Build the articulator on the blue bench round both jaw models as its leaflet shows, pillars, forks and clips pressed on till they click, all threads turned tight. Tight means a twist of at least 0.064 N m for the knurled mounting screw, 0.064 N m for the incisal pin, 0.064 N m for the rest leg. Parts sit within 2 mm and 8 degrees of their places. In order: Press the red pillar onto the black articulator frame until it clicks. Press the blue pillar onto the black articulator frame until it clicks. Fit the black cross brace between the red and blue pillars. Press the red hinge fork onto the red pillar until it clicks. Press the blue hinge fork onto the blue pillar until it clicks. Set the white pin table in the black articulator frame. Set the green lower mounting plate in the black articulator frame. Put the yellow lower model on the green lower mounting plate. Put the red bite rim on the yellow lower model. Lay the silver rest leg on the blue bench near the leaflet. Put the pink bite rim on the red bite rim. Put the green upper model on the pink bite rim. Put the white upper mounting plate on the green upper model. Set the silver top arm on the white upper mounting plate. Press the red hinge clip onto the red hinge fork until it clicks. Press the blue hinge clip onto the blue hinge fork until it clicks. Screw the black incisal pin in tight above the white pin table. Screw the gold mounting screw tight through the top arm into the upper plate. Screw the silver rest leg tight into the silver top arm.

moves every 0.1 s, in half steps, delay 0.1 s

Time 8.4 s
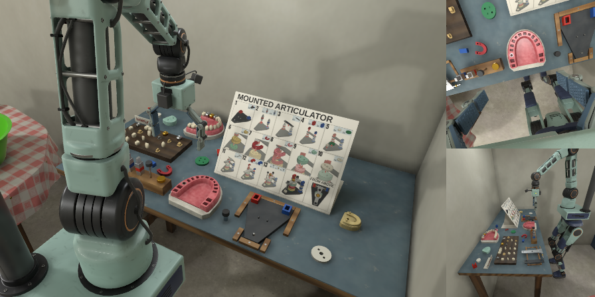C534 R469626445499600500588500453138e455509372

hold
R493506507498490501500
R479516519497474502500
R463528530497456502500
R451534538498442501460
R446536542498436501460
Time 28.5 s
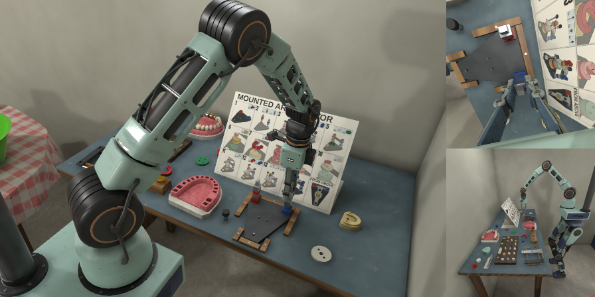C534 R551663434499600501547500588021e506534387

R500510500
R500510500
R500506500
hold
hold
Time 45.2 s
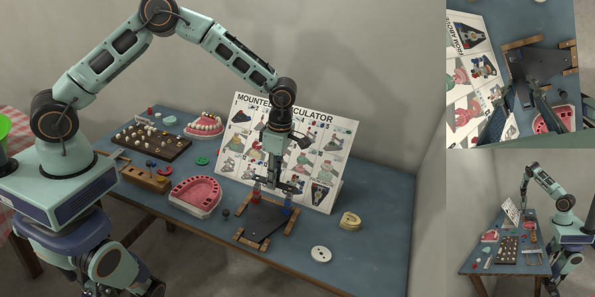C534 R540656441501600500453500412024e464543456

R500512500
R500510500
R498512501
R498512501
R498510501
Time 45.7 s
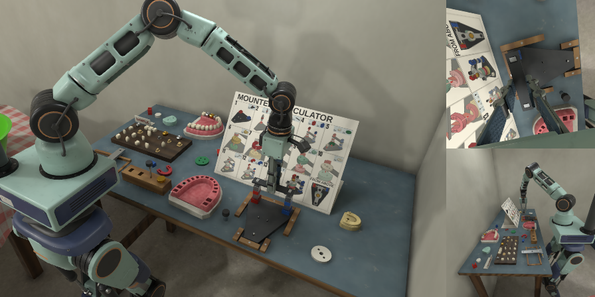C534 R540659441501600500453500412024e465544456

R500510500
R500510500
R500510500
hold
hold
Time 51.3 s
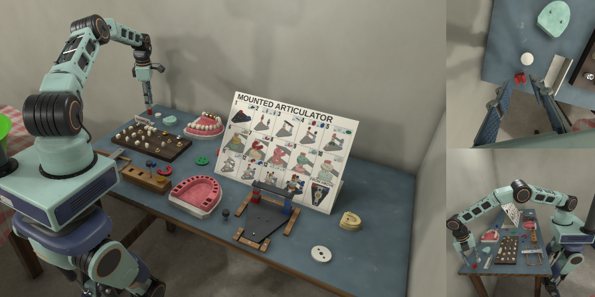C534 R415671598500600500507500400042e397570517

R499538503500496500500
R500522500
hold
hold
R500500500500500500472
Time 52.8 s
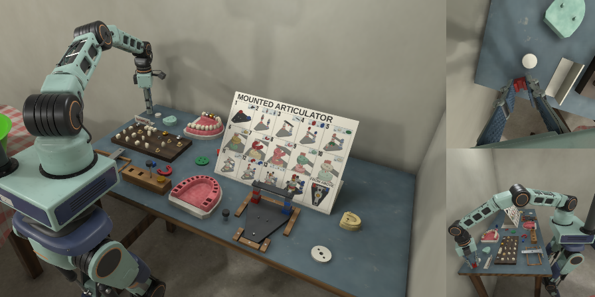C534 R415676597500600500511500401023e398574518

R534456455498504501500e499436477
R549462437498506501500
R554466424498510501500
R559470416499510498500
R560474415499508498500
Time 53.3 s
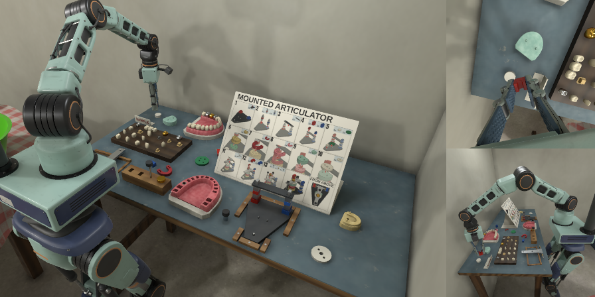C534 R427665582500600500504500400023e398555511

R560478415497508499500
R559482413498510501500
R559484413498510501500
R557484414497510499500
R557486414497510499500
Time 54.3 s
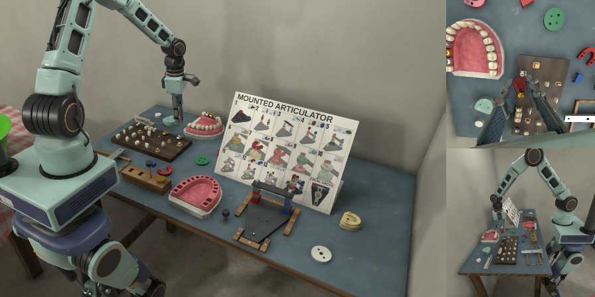C534 R459656534500600500486500401023e411529488

R559490413500510500500
R561490412500508500500
R559492413497508499500
R559492413497510499500
R560494415498510501500
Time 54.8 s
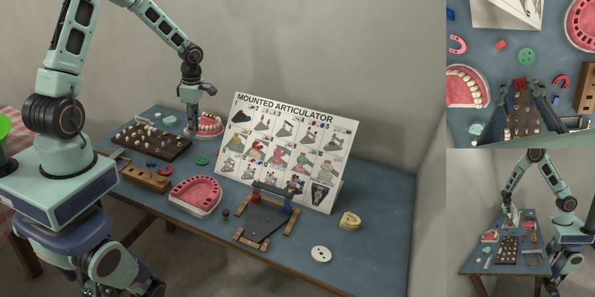C534 R476654509499600500477499403023e420524478

R563494415500510500500
R564494417499510498500
R564494417499510498500
R566496416499510498500
R568498419500508500500
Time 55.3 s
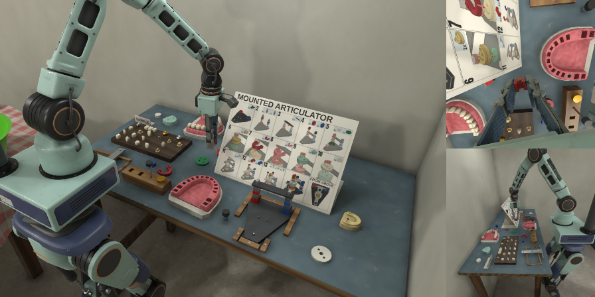C534 R494652486499600500468500405023e430523471

R569498421500508500500
R569500421499510498500
R571500420499510498500
R570500422499510498500
R572502421499510498500e552530484
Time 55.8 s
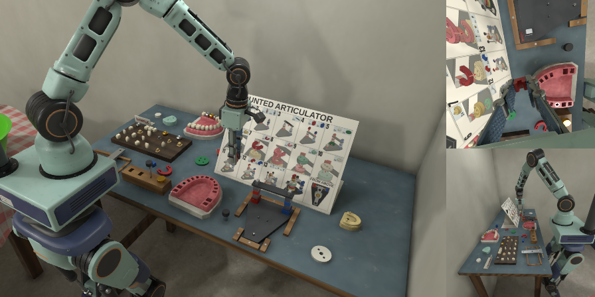C534 R511652466499600500461500408023e443528465

R568504426499510498500e549532483
R561502436499508498500e545528481
R546500451499506498500e534520482
R523500474e518512490
R508500490e503504498
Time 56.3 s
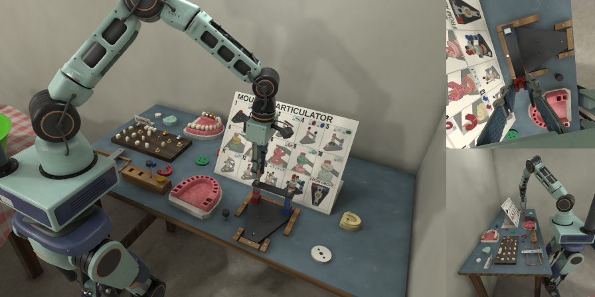C534 R529652447499600499453499412023e456535460

Re498500501
R498500501
hold
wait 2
R497502502502500499500
R493504505
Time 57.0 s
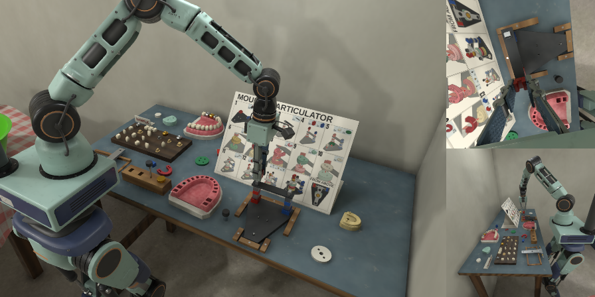C534 R530652446500600499453499412023e456536459

R495506503
R498506501501500502500
R500508500
R500510500
R498510501
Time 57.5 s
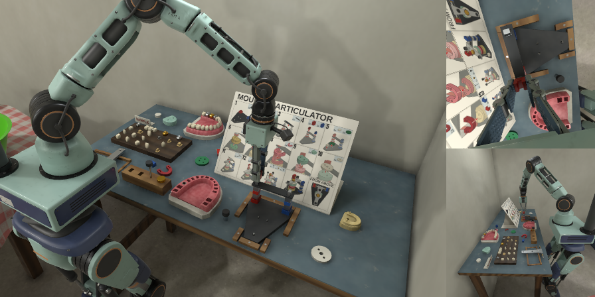C534 R529654447500600500453500412023e456536459

R498512501
R500512500
R500512500
hold
hold
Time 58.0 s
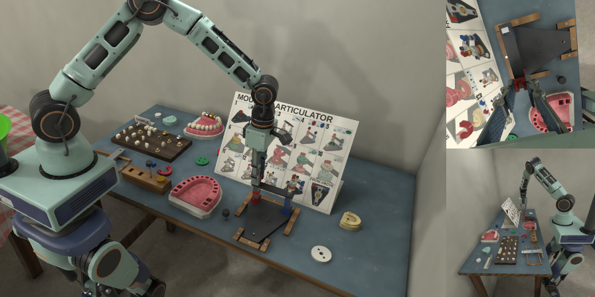C534 R529657447500600500453500412023e457537459

hold
R500504500
R500508500
R500510500
R500512500
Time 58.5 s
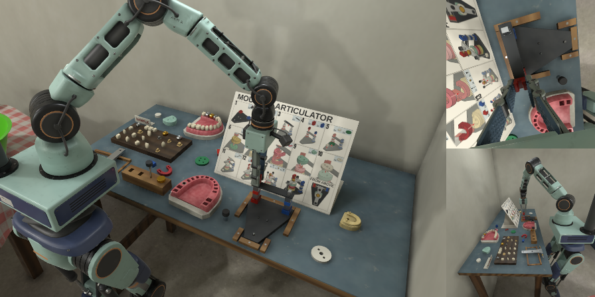C534 R529658447500600500453500412023e458537459

R500516500
R500520500
R498526501
R498528501
R498530501
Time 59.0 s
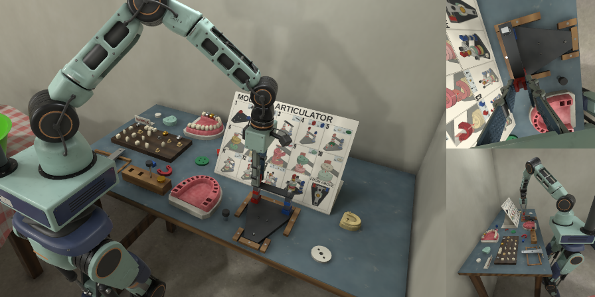C534 R529658447501600500453501412023e458538459

hold
hold
R498514501
R498500501
R498498501
hold
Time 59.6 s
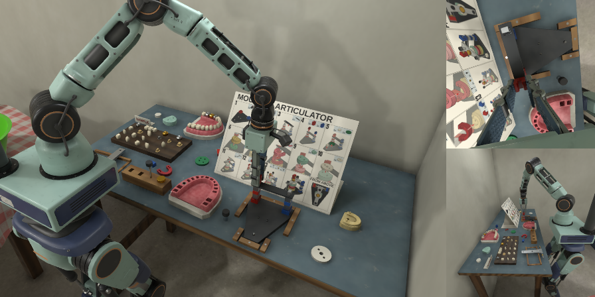C534 R529658447500600500453500412023e457537459

hold
R500498500500500500513
hold
hold
hold
R500502500
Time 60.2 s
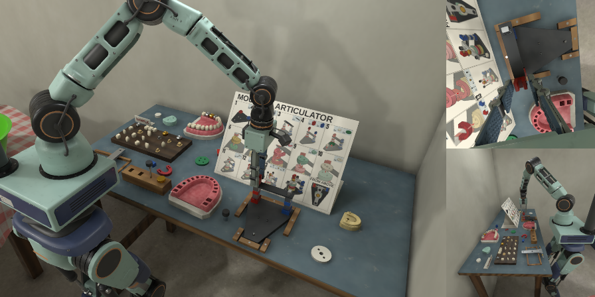C534 R529658447501600500453500412037e457537459

hold
hold
hold
R500474500
R500448500
R498434508500504500500
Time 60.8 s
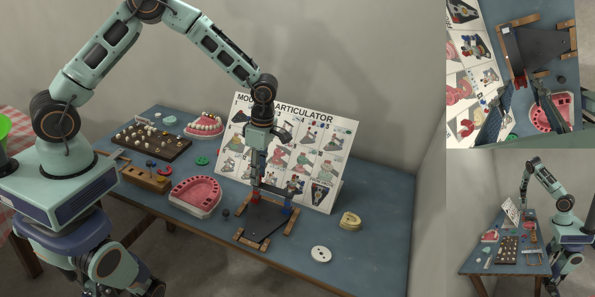C534 R529654447501600500453500412037e457536459

R495434518501508502500
R491434540501516502500
R487432562502524499524
R483434575502528499500
R483438577502530499500
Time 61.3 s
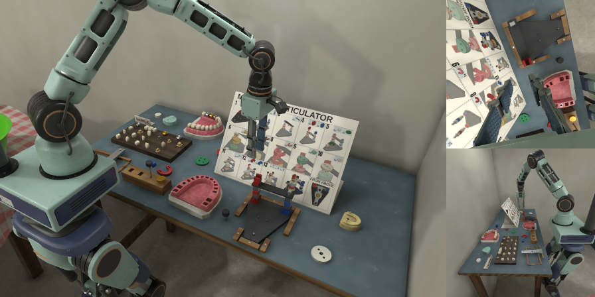C534 R526635458501600501441502419042e447529461

R484440579502532499500
R483440582502532499500
R484444582502532499500
R485444583502532499500
R484446586502532499500
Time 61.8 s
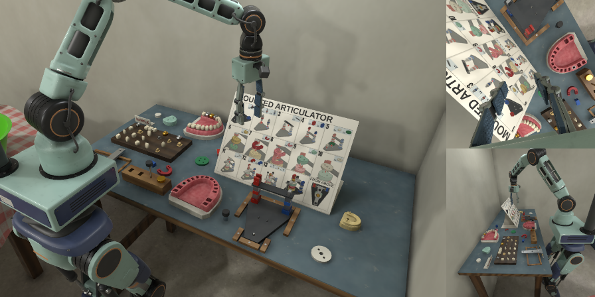C534 R521619480503600502419503441061e436525467

R487452587502532499500
R486458590502532499500
R487464594500534500500
R489474597499532503500
R492484598499530503500
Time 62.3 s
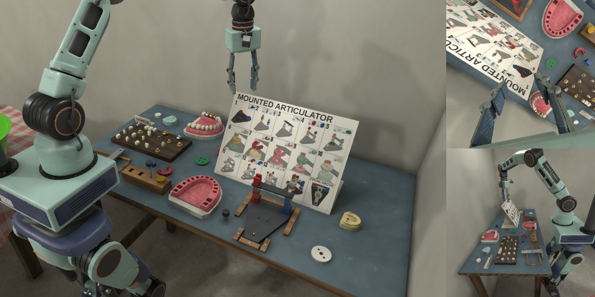C534 R517606505504600501405504469061e431528476

R493490599501532504500
R494494597502530503500
R497498577502524503500
R497500556501516502500
R499500530501508502500
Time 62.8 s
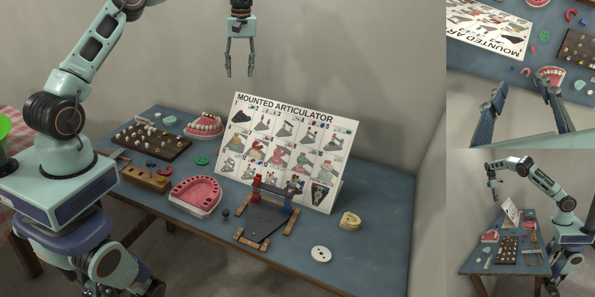C534 R516604529500600499400500494061e438540487

hold
hold
hold
R503524505502490499500
R508550509501478497500
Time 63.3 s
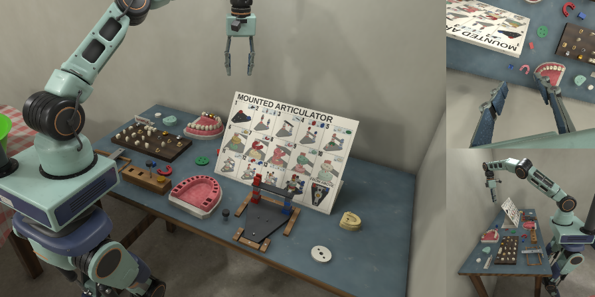C534 R516604532500600500400500495061e440543488

R512576511499468498500e501520519
R515590511499462498476
R519598514501460497500
R519596514501460497500
R520598511500458500500
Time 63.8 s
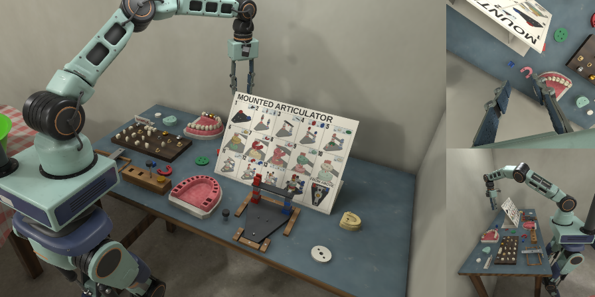C534 R519625535502600500406502467047e441548492

R524598510498458501500
R527596508498462501500
R525598505498464501500
R524596500500466500500
R522590497501470502500
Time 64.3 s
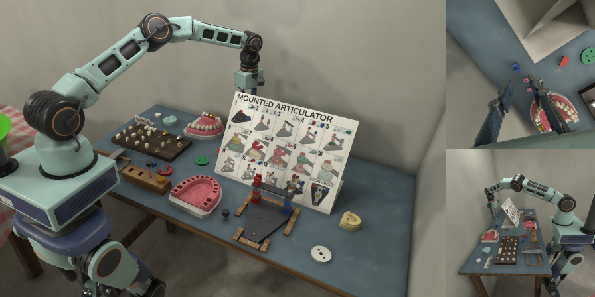C534 R526655537500600499427499432037e451564495

R518572495501478502500
R514552495502484499500
R506526498
R502508499502498499500
R500498500
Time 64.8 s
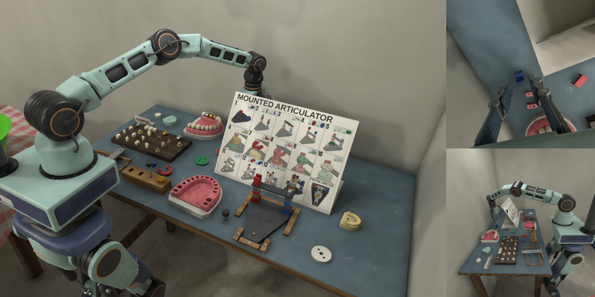C534 R530669536500600500439500421037e456574494

hold
hold
hold
R503522501
R506542498498500501500
R506548498
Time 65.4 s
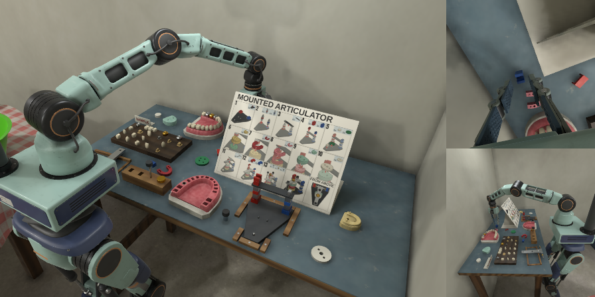C534 R530670536500600500439501421037e457575494

R502540499
R500522500
hold
hold
R500500500500500500473
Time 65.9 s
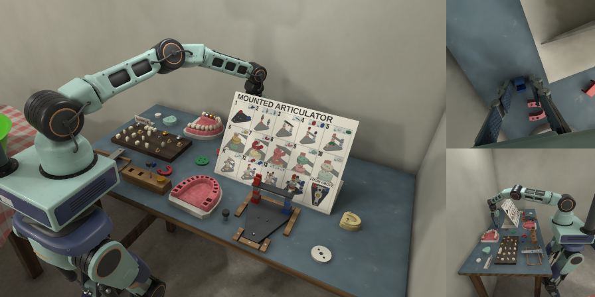C534 R531679536500600500439499421037e459581494

hold
hold
hold
hold
hold
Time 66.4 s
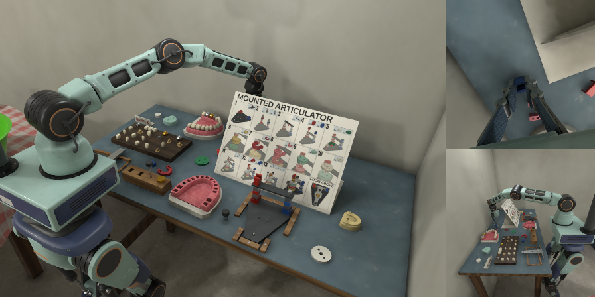C534 R531679536500600500439499421017e459581494

hold
hold
R497478499
R493458500497498499500
R473450497492490498500
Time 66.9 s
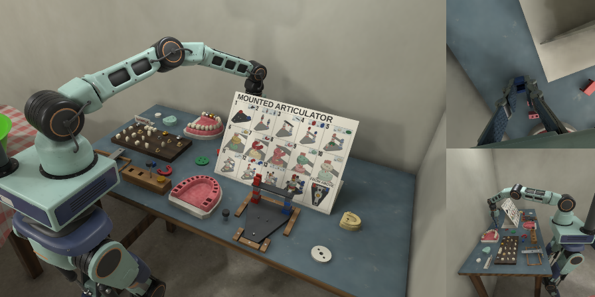C534 R530678536500600500439499421017e458580494

R450456491483482497500e446448530
R428456484478474496500e425440539
R415456476473468497500
R413456465478466496500
R416454456482464498500
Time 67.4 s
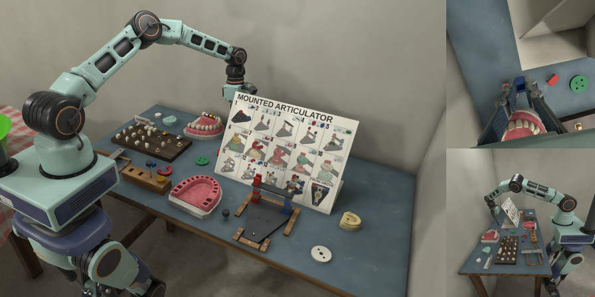C534 R513664531506598483458487410017e442564501

R426454442488464501500
R436454432492464503500
R449456423497464507500
R461456415501464509500
R482460408502462511500
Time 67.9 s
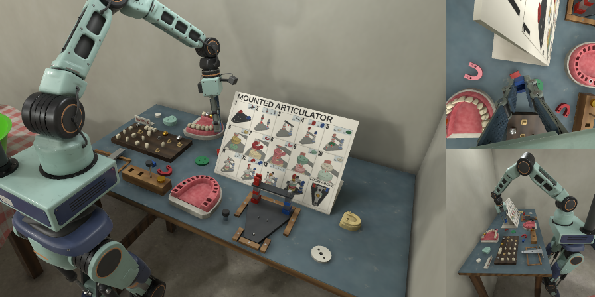C534 R495652513512597481492482402017e423538494

R503464406502462511500
R525472405504462509500
R540478410503462508500
R553486415503464508500
R564490420502466506500
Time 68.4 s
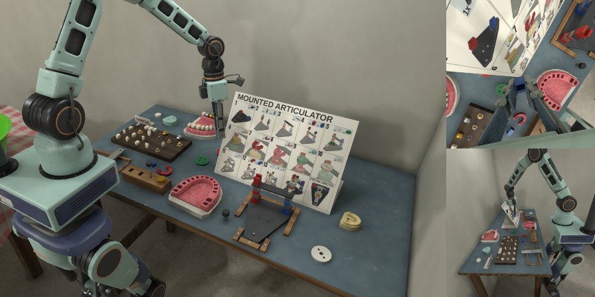C534 R500643488510599489529487405017e426523473

R570496422503466505500
R570500425502468503500
R572504428502468503500
R575508429502468503500
R577512428503468505500
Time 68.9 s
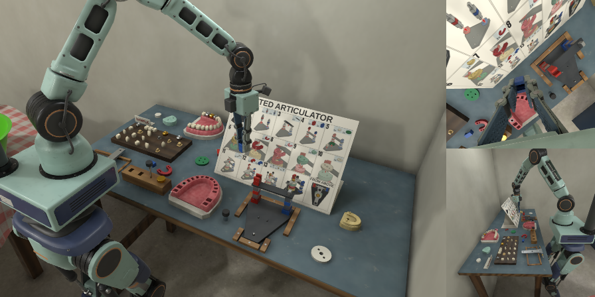C534 R520643467507600495558491419017e440525462

R573514430503470505500
R572518428502470503500
R572520428502470503500
R572524428501470504500
R567524432501472504500
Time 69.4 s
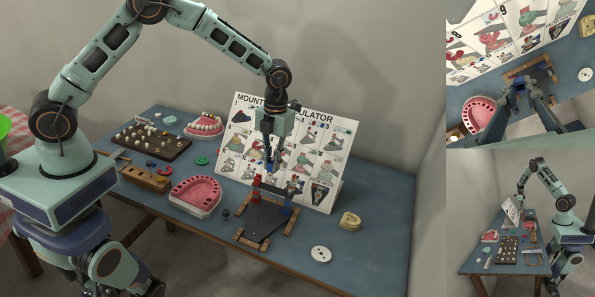C534 R541648447503600499579497439017e459535450

R555522443502476503500e551552468
R541518454501482502500e536542475
R522512475500490500500
R505504494
hold
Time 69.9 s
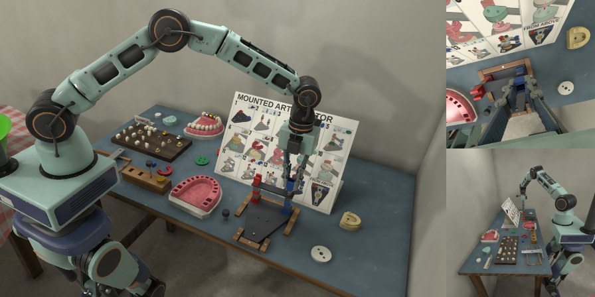C534 R552653436500600501588501453017e472548442

hold
hold
hold
R499502498
R498508497
R497510495500498500500
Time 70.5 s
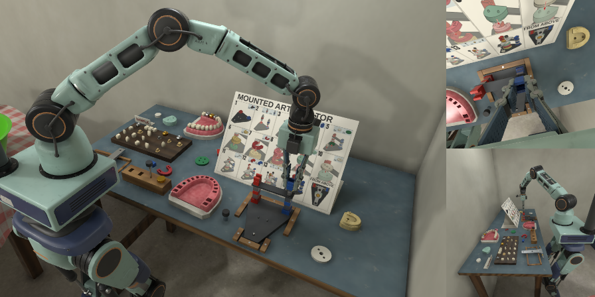C534 R552653435500600500588500453017e471548442

R499510498
R500510500
R500512500
R500510500
R500510500
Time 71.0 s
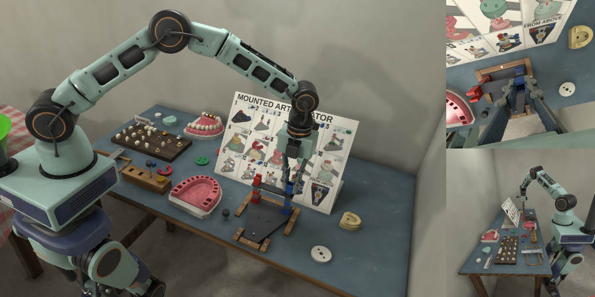C534 R552656435500600500589500453017e472549442

R500508500
hold
hold
hold
R500504500
R500508500
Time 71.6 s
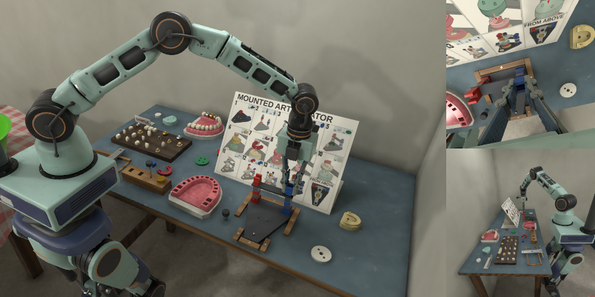C534 R552657435500600500589500453017e472549441

R500510500
R498512501
R498516501
R500522500
R500526500
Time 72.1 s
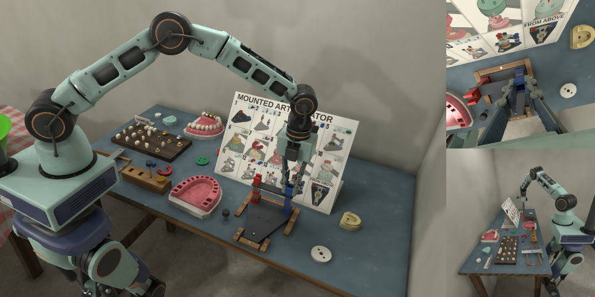C534 R552658435501600500589499453017e473550442

R498528501
hold
hold
R498514501
R498502501
R498498501
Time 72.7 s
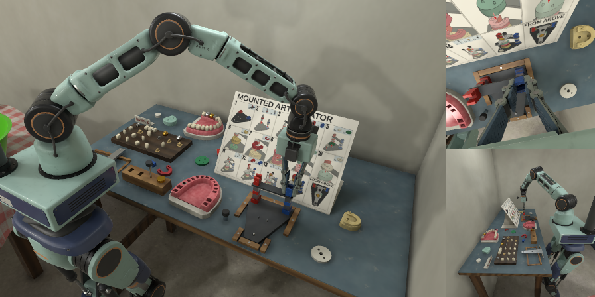C534 R552658435501600501589500453017e473550441

hold
hold
R498498501498500501513
hold
hold
R502500499
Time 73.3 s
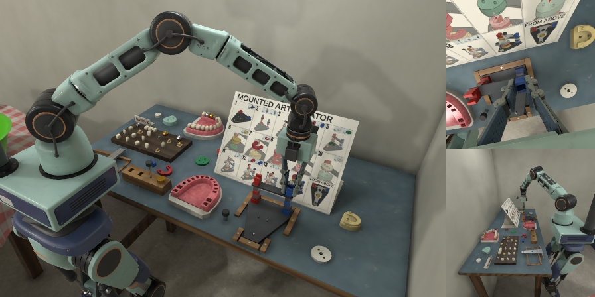C534 R551658435500600500589500454024e472549442

hold
hold
hold
hold
R500474500
R498450501
